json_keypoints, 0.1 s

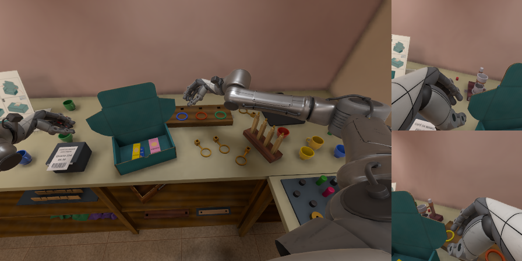R 718 -235 215, 12 69 -72, 99 -7 10, 24, tips 15 31 134, 25 71 136, 7 71 136, -12 72 131. L 726 225 215, 13 -67 -73, -99 -14 -4, 23, tips 15 -31 134, 25 -70 135, 6 -71 135, -12 -72 131. Base. Head -22 46. Camera 130 -31 674, 64 -26 -72, -37 -93 0
{"right": {"points": [704.0, -316.9, 301.2, 696.3, -233.2, 212.7, 740.0, -236.1, 217.1], "thumb": [15.2, 30.5, 134.3], "index": [24.9, 70.6, 135.8], "middle": [6.8, 70.9, 135.6], "ring": [-11.6, 71.6, 131.4]}, "left": {"points": [710.9, 305.4, 302.8, 704.8, 221.6, 214.3, 747.8, 227.8, 216.2], "thumb": [15.3, -30.6, 133.8], "index": [24.9, -70.0, 135.3], "middle": [6.1, -70.5, 134.9], "ring": [-11.5, -71.6, 131.4]}, "base": [0.0, 0.0, 0.000], "head": [-0.384, 0.802]}

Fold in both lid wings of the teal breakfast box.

{"right": {"points": [739.0, -306.7, 288.0, 739.7, -213.2, 210.2, 778.6, -221.7, 210.5], "thumb": [15.2, 33.0, 133.8], "index": [24.9, 67.6, 135.3], "middle": [6.8, 68.9, 135.1], "ring": [-11.6, 69.1, 131.4]}, "left": {"points": [742.7, 291.9, 289.8, 742.1, 198.4, 211.8, 782.6, 207.1, 212.1], "thumb": [15.3, -31.6, 133.8], "index": [24.9, -69.1, 135.3], "middle": [6.1, -70.4, 134.9], "ring": [-11.5, -69.1, 131.4]}}
